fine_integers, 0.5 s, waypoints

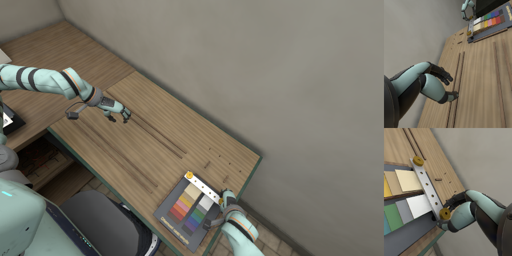R 432 -287 923, -1 -1 -100, 92 40 -2, 29, tips 13 19 104, 20 61 105, 5 61 106. L 402 198 1021, 0 0 -100, -71 71 0, 25, tips 13 -21 104, 20 -58 105, 5 -58 105. Base. Camera 242 -193 1599, 47 24 -85, 61 -79 11
43234,-28665,92301,-17169,-26268,313,2921,1308,1915,10396,2022,6131,10537,473,6062,10550,40175,19779,102106,11976,-29035,16,2481,1262,-2094,10408,1967,-5841,10519,545,-5828,10532,0,0,0

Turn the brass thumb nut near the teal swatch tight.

43522,-28740,92318,-3393,-31201,127,3070,1306,1808,10495,2024,6140,10534,572,6129,10556,40239,19804,102079,11978,-29028,16,2495,1254,-2102,10408,1966,-5843,10519,544,-5834,10529,1,0,-6
